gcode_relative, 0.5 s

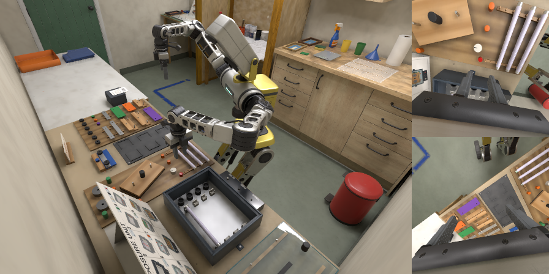R 397 -244 344, 0 0 -100, 0 100 0, 110. L 418 217 161, 0 0 -100, -93 -37 0, 35. Base. Camera 538 977 888, -23 -74 -64, -96 29 1

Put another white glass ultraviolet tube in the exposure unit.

T2 G91 G1 X0.5 Y-109.8 Z10.1
